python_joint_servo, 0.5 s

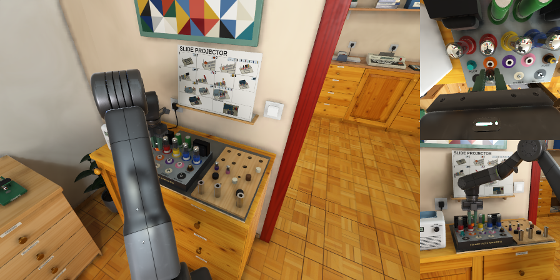R joints 2 51 58 0 71 48, 687 -87 131, 0 0 -100, -76 -65 0, 20. Torso joints 480. Base. Camera -86 -34 689, 75 -31 -58, -38 -92 0
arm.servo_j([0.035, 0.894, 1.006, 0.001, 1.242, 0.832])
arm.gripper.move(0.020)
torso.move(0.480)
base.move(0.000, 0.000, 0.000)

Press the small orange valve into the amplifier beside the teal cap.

arm.servo_j([0.035, 0.913, 1.024, 0.001, 1.205, 0.832])
arm.gripper.move(0.000)
